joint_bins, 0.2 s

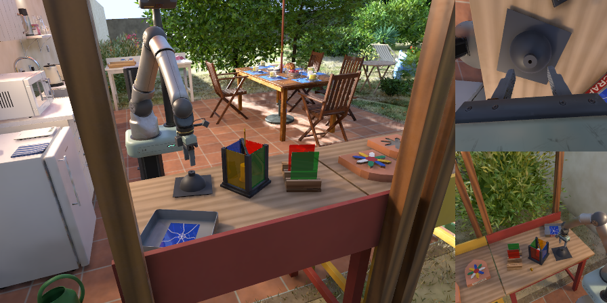R joints -33 27 -18 113 15 43 -95, 480 153 133, -1 3 -100, 98 18 -1, 55. Torso joints 546. Camera 1560 -10 649, -87 27 -41, 31 95 -4

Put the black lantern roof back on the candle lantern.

132 130 127 133 127 120 126 127 128
